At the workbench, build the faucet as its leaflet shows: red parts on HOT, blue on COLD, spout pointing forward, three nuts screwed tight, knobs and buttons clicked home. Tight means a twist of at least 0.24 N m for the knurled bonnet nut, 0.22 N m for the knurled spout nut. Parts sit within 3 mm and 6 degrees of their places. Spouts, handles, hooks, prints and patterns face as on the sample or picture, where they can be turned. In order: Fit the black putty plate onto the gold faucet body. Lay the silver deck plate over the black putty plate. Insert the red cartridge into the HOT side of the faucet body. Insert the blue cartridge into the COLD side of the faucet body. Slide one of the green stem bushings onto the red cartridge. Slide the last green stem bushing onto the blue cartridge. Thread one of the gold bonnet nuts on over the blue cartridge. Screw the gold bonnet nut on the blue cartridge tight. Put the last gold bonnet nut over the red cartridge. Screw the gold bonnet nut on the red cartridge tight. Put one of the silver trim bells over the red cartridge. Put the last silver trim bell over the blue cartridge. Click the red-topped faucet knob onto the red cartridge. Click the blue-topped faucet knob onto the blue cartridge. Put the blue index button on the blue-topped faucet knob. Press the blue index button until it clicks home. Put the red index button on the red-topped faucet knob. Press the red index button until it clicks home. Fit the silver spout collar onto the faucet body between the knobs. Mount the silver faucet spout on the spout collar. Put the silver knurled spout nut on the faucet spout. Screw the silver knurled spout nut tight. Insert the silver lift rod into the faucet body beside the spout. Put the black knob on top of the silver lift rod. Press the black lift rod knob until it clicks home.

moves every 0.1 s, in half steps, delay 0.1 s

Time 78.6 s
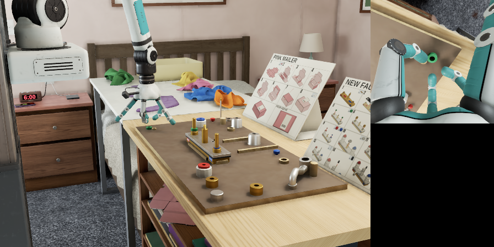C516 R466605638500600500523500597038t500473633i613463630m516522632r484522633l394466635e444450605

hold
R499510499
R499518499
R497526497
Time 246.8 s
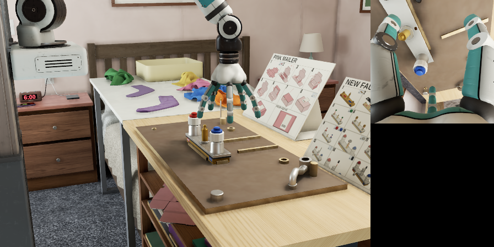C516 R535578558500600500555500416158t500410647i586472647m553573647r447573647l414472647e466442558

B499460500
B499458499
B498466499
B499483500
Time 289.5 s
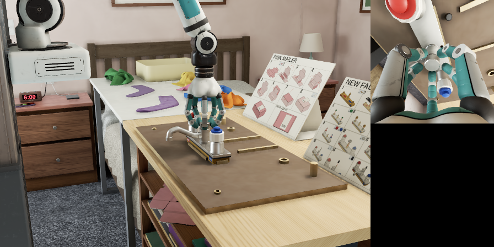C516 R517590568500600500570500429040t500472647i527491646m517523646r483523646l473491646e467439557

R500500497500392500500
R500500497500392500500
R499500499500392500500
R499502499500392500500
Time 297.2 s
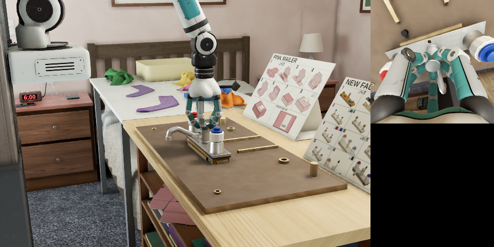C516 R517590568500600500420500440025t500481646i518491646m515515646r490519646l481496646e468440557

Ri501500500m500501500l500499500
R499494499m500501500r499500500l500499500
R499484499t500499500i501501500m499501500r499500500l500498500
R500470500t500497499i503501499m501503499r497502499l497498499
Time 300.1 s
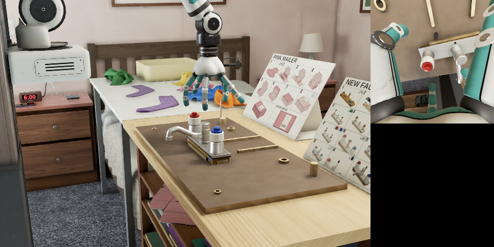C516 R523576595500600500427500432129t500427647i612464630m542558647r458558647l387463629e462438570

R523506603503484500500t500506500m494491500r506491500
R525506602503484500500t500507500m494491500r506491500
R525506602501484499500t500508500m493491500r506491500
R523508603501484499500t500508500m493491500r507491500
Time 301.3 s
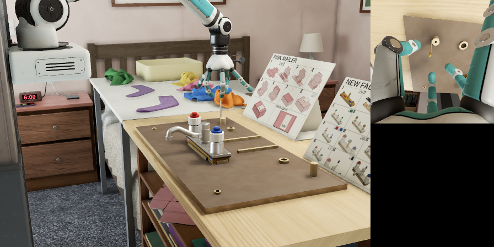C516 R536581654500600499450499413056t500457647i612464630m519526647r481526647l387463629e468469597

R499502499t500512500m496495500r504495500
R500500497t500511500m497496500r503496500
Rt500511500m497497500r503497500
Rt500510500
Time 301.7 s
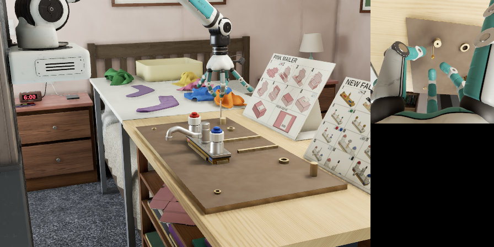C516 R536582654500600500451500413035t500471647i612464630m514519647r486519647l387463629e468469597

Rt500506497i499500500m495493497r505493497l502501502
Rt500501500i500500499m500499500r501499500l500500501
Rt500501500
R500504497t500506498i502499498m497496498r503496498l501500501
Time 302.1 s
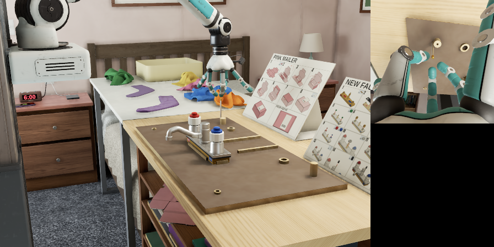C516 R536582654500600500451500413023t500478645i609465632m511515646r489515646l387463629e468469597

R500514497t500499501i504499496m501501501r499501501l501500500
R501524496t500500501
R501528499i503499498m502503501r498503501l497499497
R500522497
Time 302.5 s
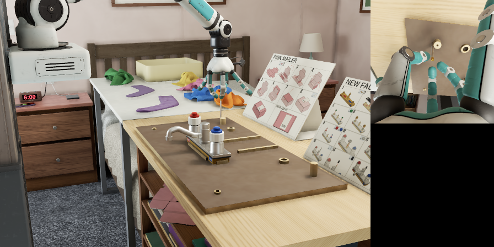C516 R537585654500600500451500413024t500479646i609465633m511515647r489515647l391465633e469472597

Ri504498496l496499496
R499502496i502499498l496499496
hold
hold
Rt500503500m498498500r501498500l498499498
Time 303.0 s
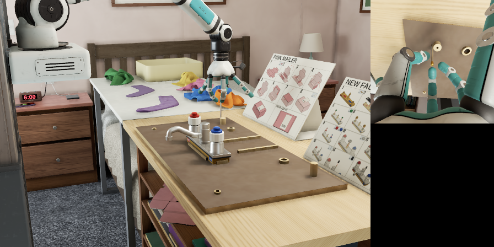C516 R537587654500600500451500413025t500479647i612463630m512516646r488516646l389464631e470473597

Rt500505500m497496500r503496500l498499498
Rt500505500
Rt500505500m497496500r503496500
Rt500505500m497496500r503496500
Rt500505500m497496500r503496500
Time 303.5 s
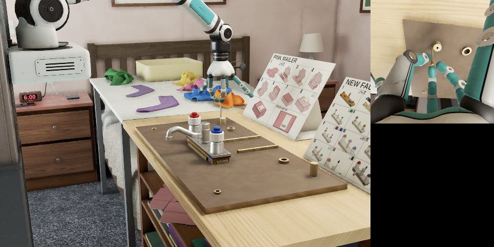C516 R537587654500600500451500413014t500485647i612463630m509512647r491512647l389464631e470473597

Rt500505500m497496500r503496500
Rt500505500m497496500r503495500
Rt500505500m496495500r504495500
Rm495494502r505494502
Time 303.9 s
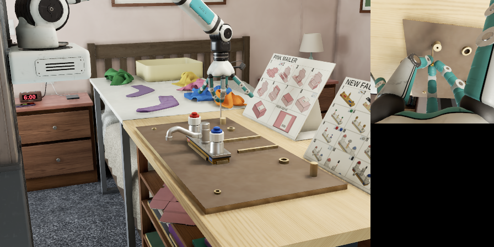C516 R537587654500600500451500413004t500491647i612463630m506508647r494508648l389464631e470473597

Rt500503498m498498498r502497498
R497502497t500506496i497501502m496495494r504495494l501500500
Rt500509494i494502505m495493491r505493491l504501504
Ri494502505m495494494r505494493l507502506
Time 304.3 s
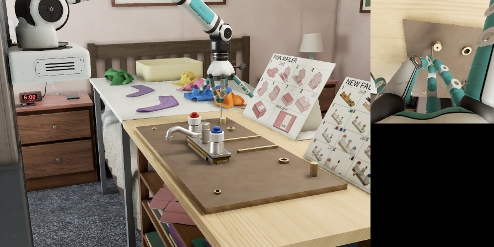C516 R537587654500600500451500413002t500492647i611464631m506507648r494507648l391464632e470473597

Rt500507496i494502505l506502505
Ri494502505l506502504
Ri494502504l504502503
Ri494502504l503501502
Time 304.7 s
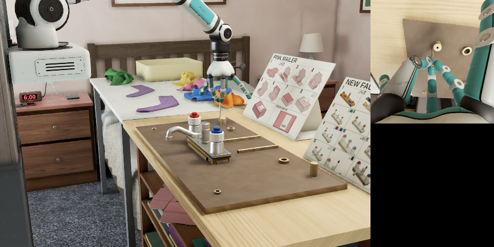C516 R537587654500600500451500413002t500492646i604466637m506508647r494508647l398467639e469473597

Ri494502504l505502503
Ri499500500m497495496r505494496
hold
hold
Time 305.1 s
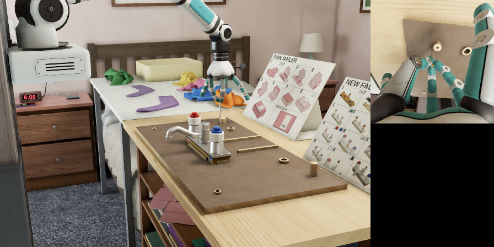C516 R537587654500600500451500413002t500493646i598468640m506508647r494508647l403469641e469473597

Ri499500500m496494496
Rr504494496
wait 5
R499498499
R499496499
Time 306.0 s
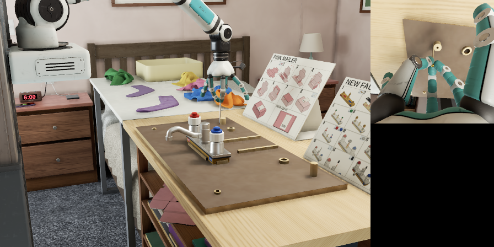C516 R537587654500600500451500413002t500493646i597468640m506508647r494508647l404469642e469473597

R499494499
R499492496
R499488496
R499484496501498501500
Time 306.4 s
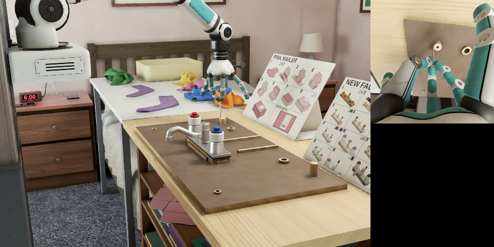C516 R537586654500600500451500413002t500493646i597468640m506508647r494508647l404469642e469471597

R499472496501492501500
R497458491500486500500
R496442479501480499500
R492436463500474500500
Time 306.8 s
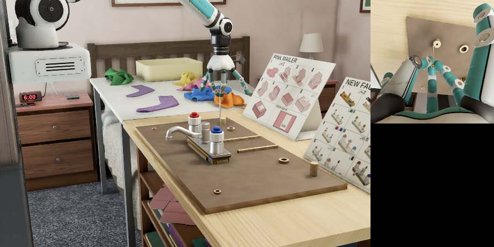C516 R536579653500600500457500410002t500493646i597468640m506508647r494508647l404469642e468465595

R489440438500468500500
R485454416500466500500
R482472402500464500500
R482492397500464500500
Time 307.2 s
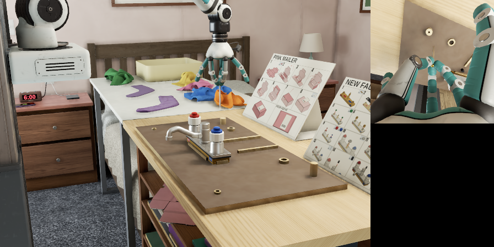C516 R534567639500600501479501402002t500493646i597468640m506508647r494508647l404469642e464450586

R481506395499464501500
R481514395499464501500
R481516395500464500500
R480518394500464500500
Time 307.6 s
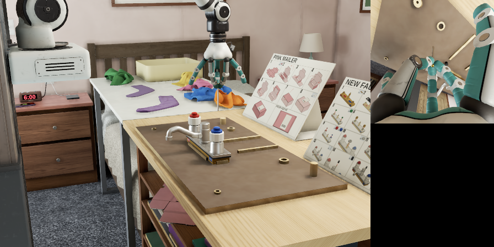C516 R531569617500600500506500400002t500493646i597468640m506508647r494508647l404469642e462441575

R480518394500464500500
R481518395499464501500
R482518397497464500500
R482518399499464499500
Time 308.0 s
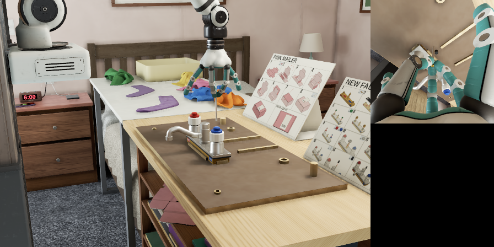C516 R527572595500600500532501405002t500493646i597468640m506508647r494508647l404469642e462437566

R484518407500468500500
R485518416500472500500
R488516433500476500500
R489514449499482501500
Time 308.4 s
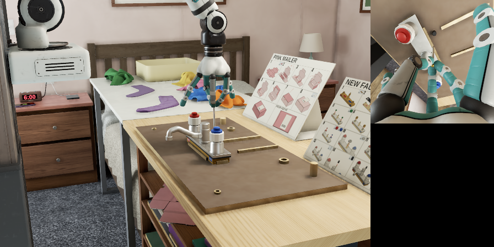C516 R524576575500600501555501416002t500493646i597468640m506508647r494508647l404469642e462435558

R493512467499488501500
R495512480
hold
R499502496499500499500
